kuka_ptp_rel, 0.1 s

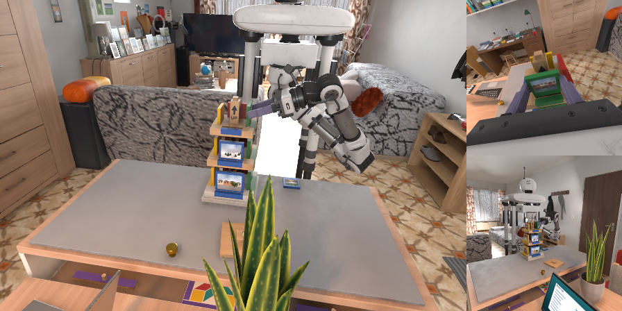R joints -73 55 51 141 55 78 21, 509 -94 304, 0 -93 -37, -100 0 -1, 59. Torso joints 676. Base. Camera 1321 -32 568, -88 -13 -46, -16 99 3

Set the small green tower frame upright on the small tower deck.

PTP_REL {A1 -0.27, A2 -0.52, A3 0.49, A4 0.15, A5 0.37, A6 0.20, A7 0.29}
GRIP(48.9)
